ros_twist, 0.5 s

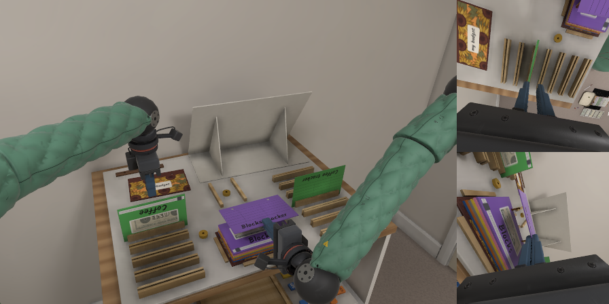R 708 1 107, 99 0 -13, 13 0 99, 0. L 875 254 172, 2 0 -100, -100 0 -2, 16. Base. Camera 151 321 702, 80 -31 -52, -36 -93 -1

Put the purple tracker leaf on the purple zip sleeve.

right_twist: {linear: {x: -0.006, y: 0.007, z: -0.035}, angular: {x: 0.01, y: -0.06, z: 0.00}}
right_gripper: {position: 0.000}
left_twist: {linear: {x: 0.012, y: 0.006, z: -0.021}, angular: {x: 0.00, y: 0.02, z: 0.00}}
left_gripper: {position: 0.016}
cmd_vel: {linear: {x: 0.000, y: 0.000}, angular: {z: 0.000}}
